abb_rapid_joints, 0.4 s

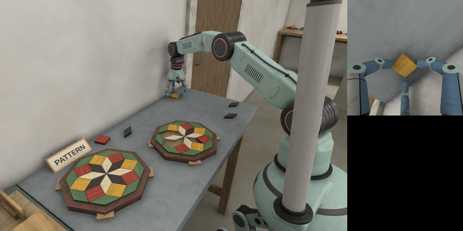R joints 10 52 47 2 70 -35, 647 -109 19, 2 0 -100, 91 42 2, 56, tips 0 -36 137, 31 18 138, -31 18 138. Torso joints 216. Base. Camera -164 699 525, 62 -61 -49, -69 -72 3
MoveAbsJ [9.5,52.4,47.1,2.2,69.7,-35.2], vmax, fine, tool0;
g_MoveTo 55.6;
Set_thumb [0.0,-35.9,137.4];
Set_index [31.0,18.0,137.9];
Set_middle [-30.9,17.8,137.6];
Set_torso [216.3];
Set_base [0.0,0.0,0.0];

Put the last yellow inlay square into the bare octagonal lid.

MoveAbsJ [9.4,52.9,46.2,1.8,70.6,-36.9], vmax, fine, tool0;
g_MoveTo 55.9;
Set_thumb [0.0,-36.1,137.5];
Set_index [31.2,18.2,137.9];
Set_middle [-31.1,18.0,137.6];
Set_base [0.0,0.1,0.0];
